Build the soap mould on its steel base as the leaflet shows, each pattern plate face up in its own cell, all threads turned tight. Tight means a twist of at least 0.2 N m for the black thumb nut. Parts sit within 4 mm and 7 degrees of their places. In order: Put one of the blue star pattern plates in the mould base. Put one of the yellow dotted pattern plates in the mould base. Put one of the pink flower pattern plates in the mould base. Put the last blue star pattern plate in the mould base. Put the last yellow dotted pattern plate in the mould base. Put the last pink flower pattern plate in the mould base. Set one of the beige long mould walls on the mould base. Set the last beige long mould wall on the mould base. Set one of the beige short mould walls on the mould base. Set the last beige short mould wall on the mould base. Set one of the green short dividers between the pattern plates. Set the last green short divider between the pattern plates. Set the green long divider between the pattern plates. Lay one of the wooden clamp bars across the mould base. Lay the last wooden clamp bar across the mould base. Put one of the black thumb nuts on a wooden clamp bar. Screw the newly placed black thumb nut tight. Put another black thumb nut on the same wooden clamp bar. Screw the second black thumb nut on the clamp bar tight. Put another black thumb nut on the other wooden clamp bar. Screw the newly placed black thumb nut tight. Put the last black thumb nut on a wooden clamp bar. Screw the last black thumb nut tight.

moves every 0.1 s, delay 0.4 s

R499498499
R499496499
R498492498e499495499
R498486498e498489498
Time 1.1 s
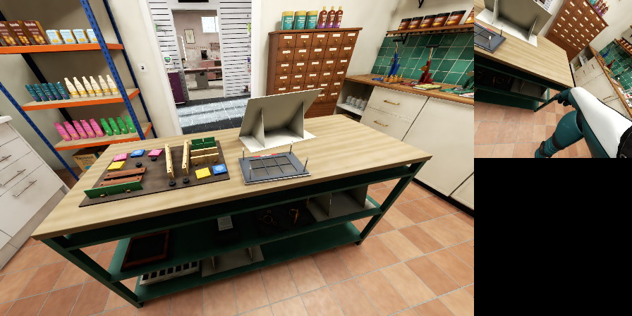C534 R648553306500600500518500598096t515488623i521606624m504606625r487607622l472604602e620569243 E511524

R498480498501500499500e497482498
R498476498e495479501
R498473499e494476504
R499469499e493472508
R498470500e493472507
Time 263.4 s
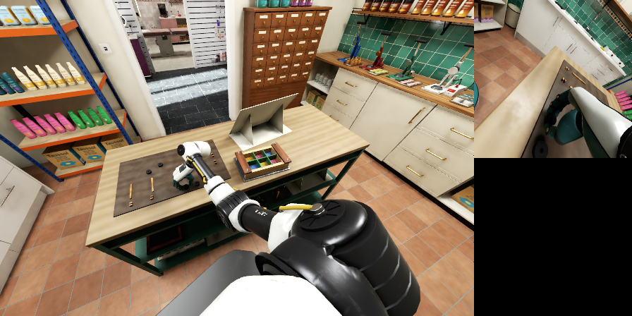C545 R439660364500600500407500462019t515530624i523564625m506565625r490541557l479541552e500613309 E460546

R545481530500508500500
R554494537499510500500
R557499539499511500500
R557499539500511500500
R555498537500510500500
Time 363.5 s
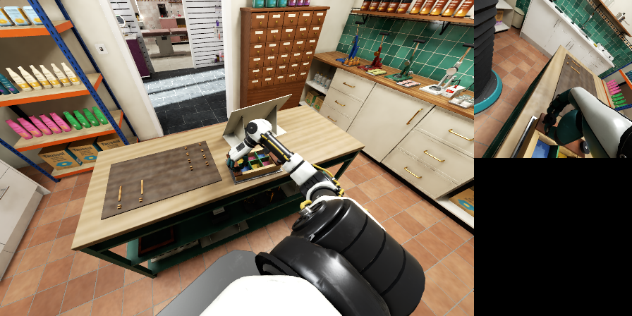C545 R503643377500600500405500468019t515530624i524564625m506564624r490543556l478541551e565603320 E460546

R500499499
R500500499
R500502499
R500504499
R499504499
R499504499
R500505499
R500505499
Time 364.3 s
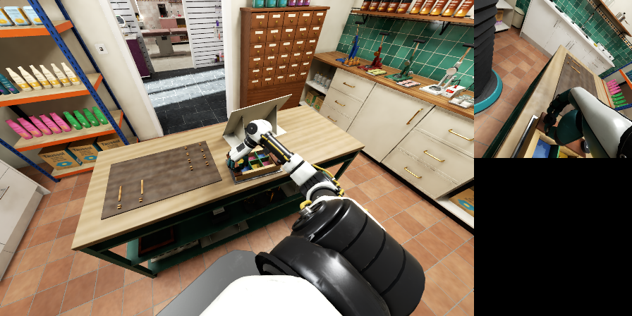C545 R503644377500600500405500468019t515530624i524564625m506564624r490543556l478541551e565603320 E460546

R500504499
R500502499
R500500499
R500499499
hold
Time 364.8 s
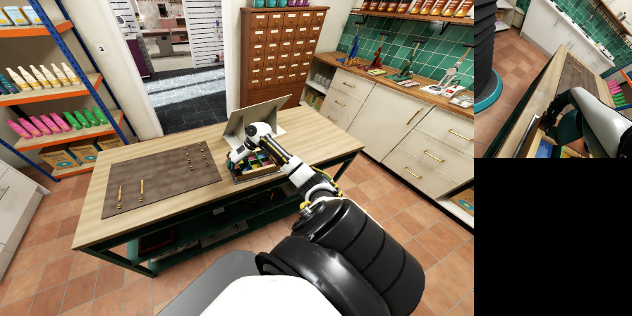C545 R503647377500600500405500468019t515530624i524564625m506564624r490543556l478541551e564604319 E460546

hold
Rt501506499i499496499m500497499
Rt501500500i500499500m500499500
Rt500498500i500502500m500502500
Rt500496500i500504500m500504500
Rt500494500i500507500m500506500r500499502l500499501
Rm500506500r500497503l501497503
Rr500499505l501498505
Ri500500499m500501501r500499504
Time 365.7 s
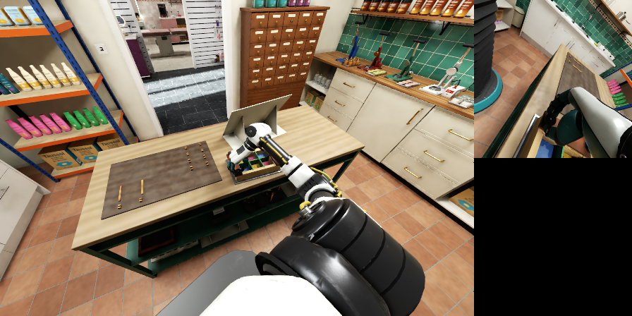C545 R503647377500600500405500468022t515528624i524566626m506566625r490543556l478541551e564605319 E460546

R506499495i500499500
R518500487m500499500r500500502l500500502
R518500490r500500502
R504499504r500500502l500500502
R493499521m500492499r500500502
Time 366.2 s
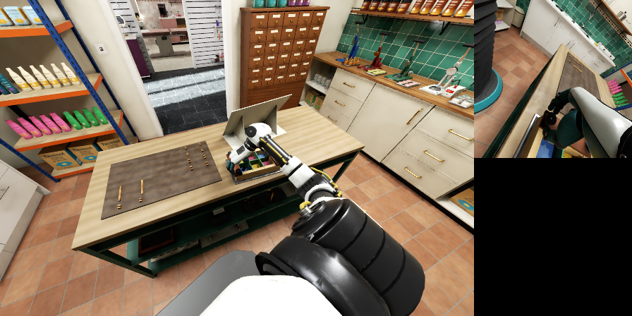C545 R503647377500600500405500468034t515523624i524572625m507572625r490541561l479539556e564605319 E460546

R493499533m499490498r500500502l501500502
R487499525m499489498r500500502
R472499502i498492499m500495499
R472499481i498491498m500501500r500499501
R493497476i499498499m500503500
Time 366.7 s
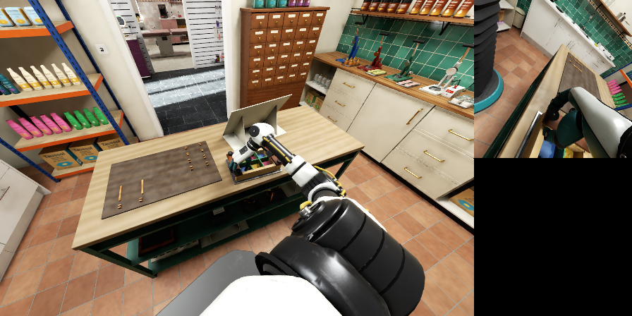C545 R506648379500600500405500468038t515523624i525576626m507576626r490541564l478539558e566603320 E460546

R508497476i500501500
R504498471t503501501
R507498475t506503501
R524498491t506507500
R530498511
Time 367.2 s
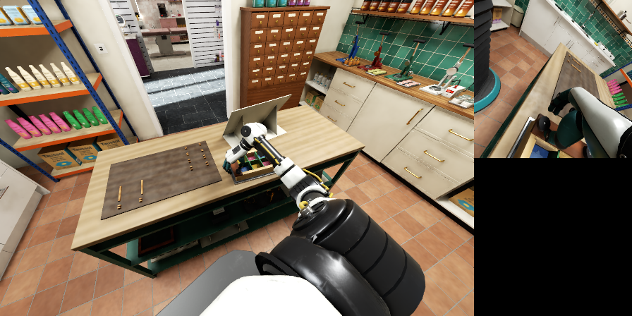C545 R500648377501600501405501468034t511521624i523570625m506570625r490540566l479539559e558607319 E460546

R513499522t500501499
R494499528t499499500
R491499536
R486499526t499499500m498492499
R472499501i498492499
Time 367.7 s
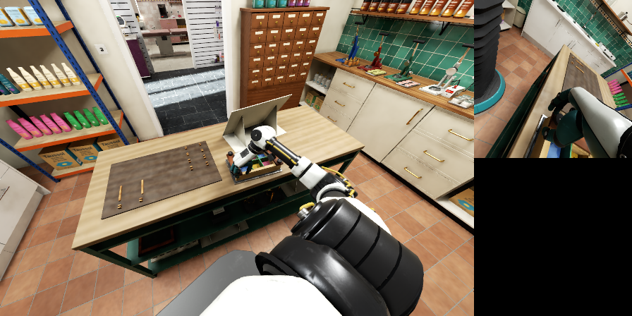C545 R508648374500600500405500468034t517523625i524572625m507574625r490540566l479539559e572601317 E460546

R472499480i499492499m500499500
R492498475i500498500m501501500
R508497476
R504498472i500501500
R507498476t506504500i500501500
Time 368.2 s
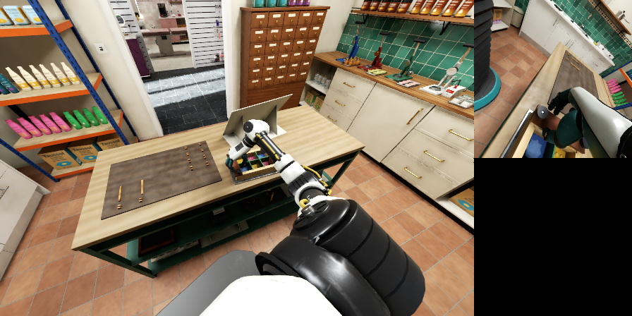C545 R499648381500600500405500468034t515522624i524572625m506570625r490540566l479539559e557605321 E460546

R525498492t506508500
R530498510
R512499521t500501500
R494500528t499499500
R492499536
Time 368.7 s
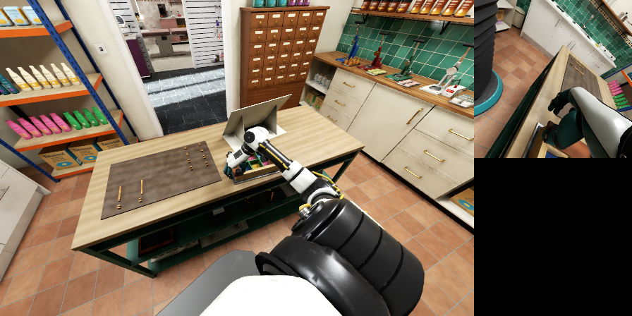C545 R501648371500600501405501468036t515520624i524571625m507572625r490540566l479539559e565606316 E460546

R486499526t499499500m498492499
R472499501i498492499
R472499481i498492499m500499500
R493498476i500498500m500501500
R508497476i500501500
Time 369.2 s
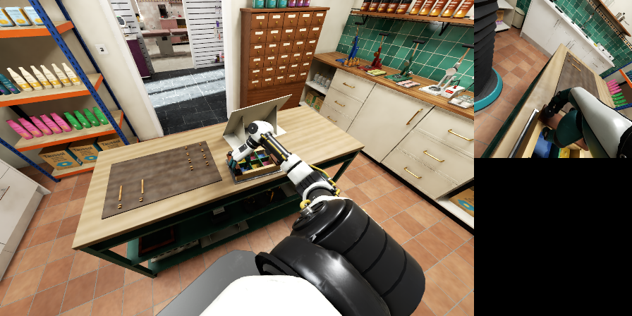C545 R506647383500600500405500468039t516522624i525580626m507573625r490540566l479539559e563604322 E460546

R504498471
R507498476t506503500i500501500
R525498491t506507499
R530498510
R513499521t500501500
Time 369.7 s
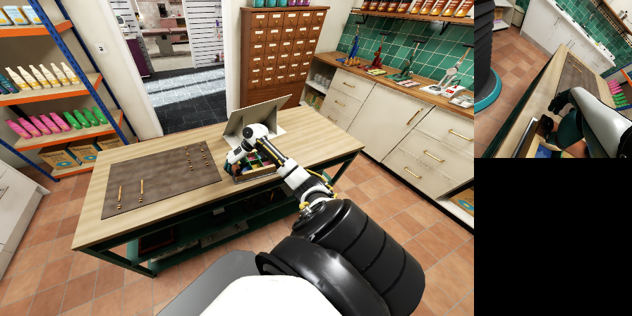C545 R500648375501600501405501468038t510518625i524571625m506571625r490540566l479539559e561607318 E460546

R494499528
R491499537m499495499
R486500526t499500500m499491498
R472500501i498492499m499496499
R473499480i499493499m500499500
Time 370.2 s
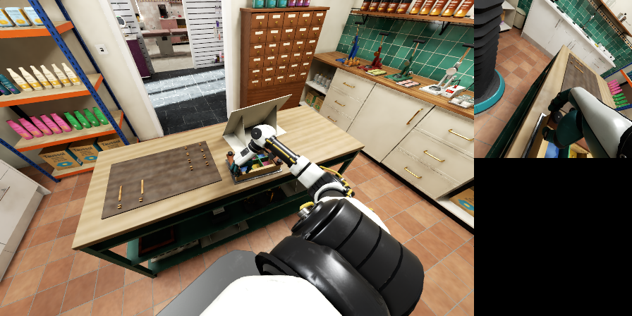C545 R507648376500600500405500467037t516523624i524571625m508578626r490540566l479539559e570601318 E460546

R493497476i500498500m500501501
R508497476i500500501
R504498471
R507498476t506503500i500501500
R525498492t506507500
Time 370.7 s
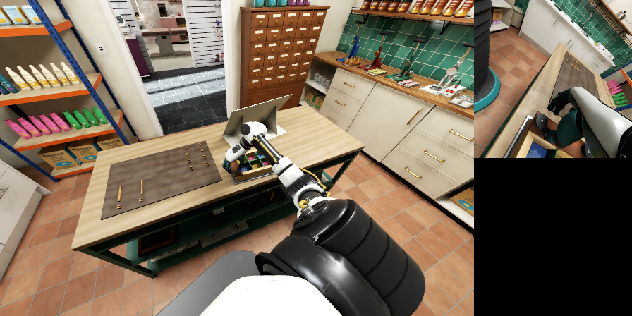C545 R498648379500600500405500468034t514522624i523570625m506570625r490540566l479539559e556607320 E460546

R530498511
R513499521t500501500
R494499528
R491499536t499499500
R486499526m498491498
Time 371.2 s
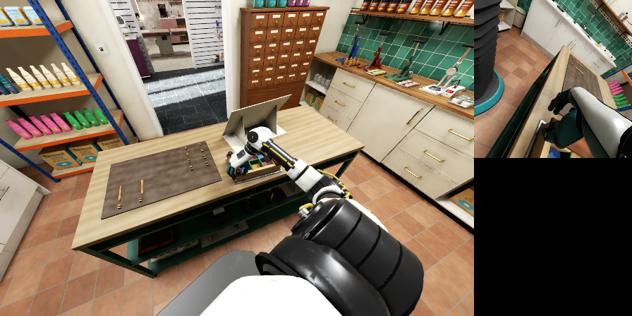C545 R506648372501600501405501468034t516522624i524571625m506571626r490540566l479539559e570604317 E460546

R472499501i498492499m499496499
R472499481i499492499m500500499
R492498476i500498500m501501500
R508497476i500501500
R505498471
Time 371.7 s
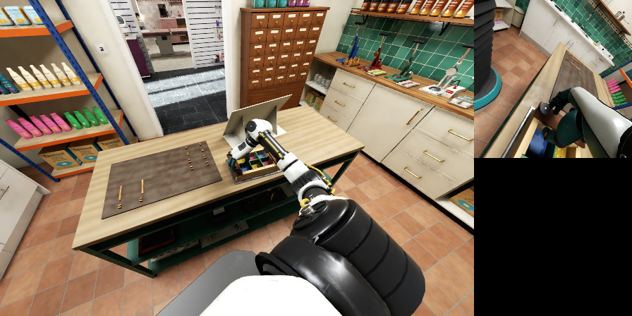C545 R504648383500600500405500468035t516522624i524574626m506571625r490540566l479539559e559604322 E460546

R507498475t505504500i500501500
R525498491t506507499
R530498510t502505499
R513499522t500501500
R494499528t499499500
